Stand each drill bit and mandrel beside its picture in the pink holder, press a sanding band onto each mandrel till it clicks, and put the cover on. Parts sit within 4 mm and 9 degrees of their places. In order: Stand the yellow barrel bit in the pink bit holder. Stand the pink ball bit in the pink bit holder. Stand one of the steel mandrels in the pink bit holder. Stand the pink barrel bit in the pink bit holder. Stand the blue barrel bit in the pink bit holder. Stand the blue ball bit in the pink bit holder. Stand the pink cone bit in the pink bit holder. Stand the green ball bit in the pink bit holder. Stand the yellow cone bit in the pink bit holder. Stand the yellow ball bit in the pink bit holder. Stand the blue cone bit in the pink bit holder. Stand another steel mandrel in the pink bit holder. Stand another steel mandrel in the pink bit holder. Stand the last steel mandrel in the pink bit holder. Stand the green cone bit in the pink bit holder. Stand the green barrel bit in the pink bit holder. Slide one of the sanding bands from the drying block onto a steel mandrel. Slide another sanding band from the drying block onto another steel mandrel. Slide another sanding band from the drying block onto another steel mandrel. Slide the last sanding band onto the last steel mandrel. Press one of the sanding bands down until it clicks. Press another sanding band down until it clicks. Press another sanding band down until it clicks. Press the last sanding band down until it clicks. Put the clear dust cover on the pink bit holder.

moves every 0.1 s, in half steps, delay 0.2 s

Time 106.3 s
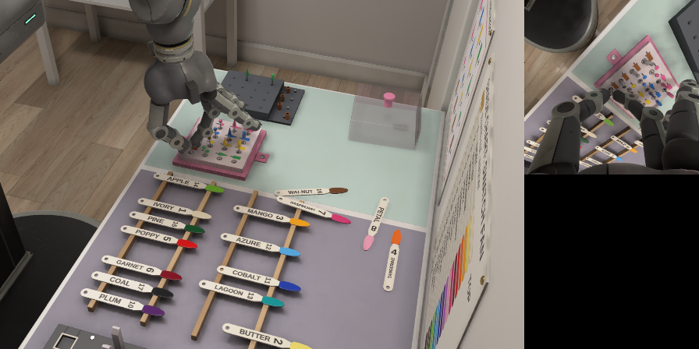C542 R470672458507600504588492547003t500485676i530616664m500512678r470614666e420517474

Rm500503500
Ri500503498m500503500r500504497
Ri500506495r500507494
R500498500i500506495r500506495
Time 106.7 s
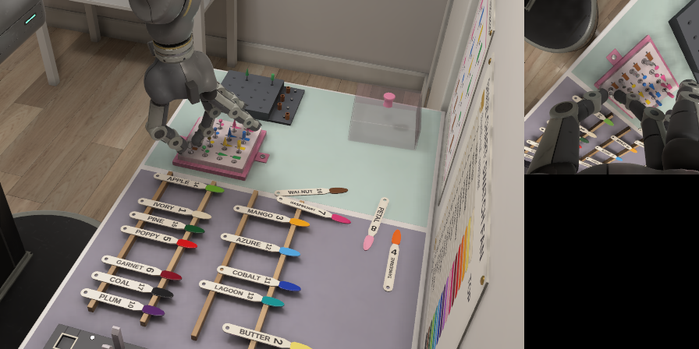C542 R470672458507600504588492547009t500482676i530615665m500514678r470613667e420517474

R500486500r500508493
R501472504t500501500i500505496r500509492
R508464523i500505496
R518464545r500505496
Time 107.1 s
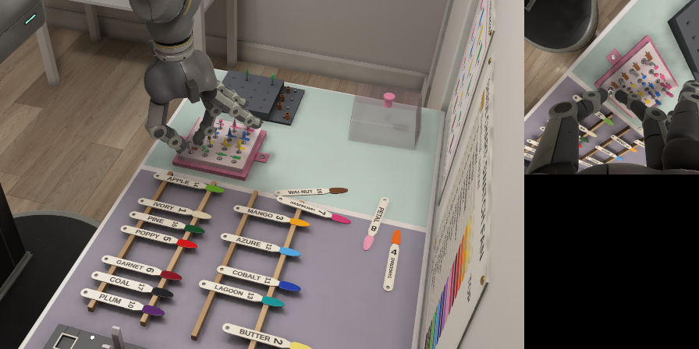C542 R470670458507600504588492547012t500481676i530620661m500516678r470617663e417516475

R530476572r500505496
R538492590i500502498r500504496
R541500598r500502498
R541500598r500502498
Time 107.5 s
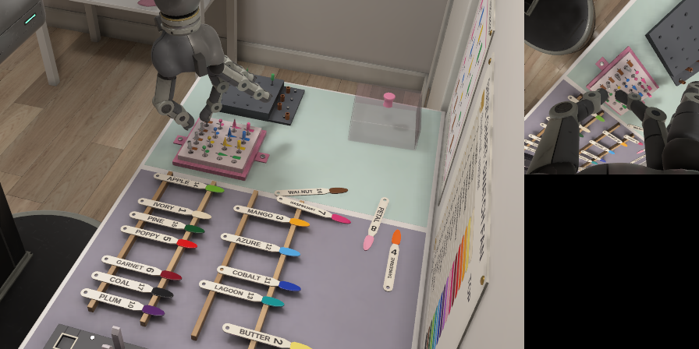C542 R475664470507600504588492547011t500482676i530623659m500516678r470623658e415515483

R541500598i500503497r500504496e515516554
R541500598r500504496
R541500598
R539500592
